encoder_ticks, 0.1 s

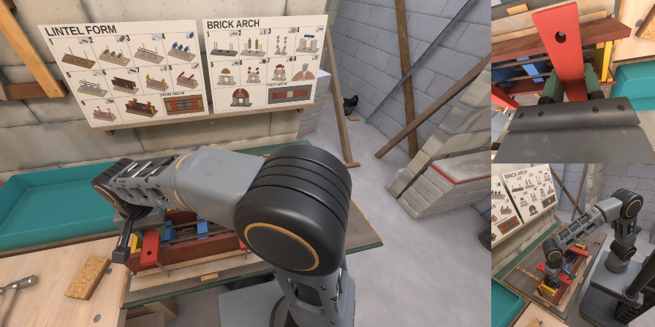R joints -52 12 105 0 62 52, 316 330 196, 0 0 -100, -1 100 0, 35. Torso joints 525. Base. Head -12 44. Camera 20 150 677, 70 -15 -69, -21 -98 0
1454,2185,3247,2048,2757,2638,35,525,0,0,2048,1912,2548

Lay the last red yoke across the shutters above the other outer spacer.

1454,2187,3252,2047,2750,2638,1,525,0,0,2048,1912,2548
